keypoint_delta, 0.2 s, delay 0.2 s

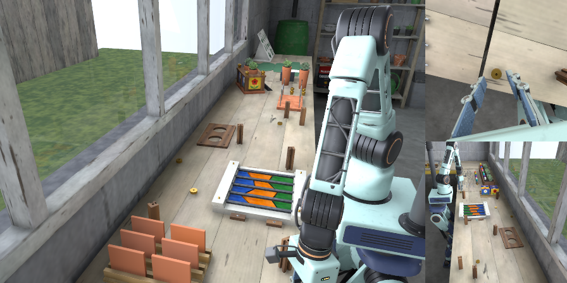R 204 651 492, 0 100 0, -27 0 96, 49. Base. Camera 708, 0 43 90, 100 -1 0

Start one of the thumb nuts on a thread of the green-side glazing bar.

R500505501498499506502499492 B500500500
